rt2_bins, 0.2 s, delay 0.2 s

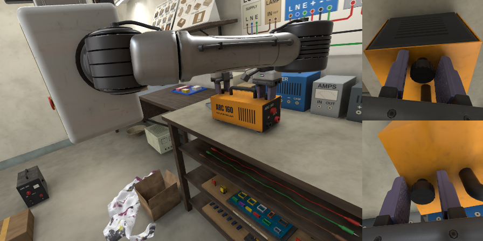R 612 -138 145, 0 0 -100, 5 100 0, 36. L 598 97 146, 0 0 -100, 98 -22 0, 36. Base. Camera -65 -604 395, 46 81 -37, 83 -54 -16

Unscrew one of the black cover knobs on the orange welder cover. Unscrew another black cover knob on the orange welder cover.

0 128 128 128 128 128 41 157 128 128 128 128 128 40 157 128 128 128
